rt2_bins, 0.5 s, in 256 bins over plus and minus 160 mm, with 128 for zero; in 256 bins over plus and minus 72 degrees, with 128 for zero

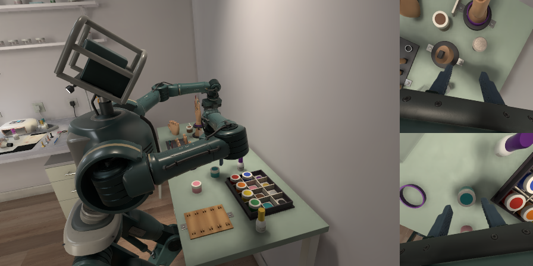R 392 101 77, 0 0 -100, 75 -66 0, 57. L 508 539 123, -10 30 -95, 98 21 -4, 53. Base. Camera 154 -710 596, 20 89 -41, 96 -25 -7

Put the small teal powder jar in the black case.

0 128 128 128 128 128 128 124 133 180 115 132 126 138 131 128 128 128
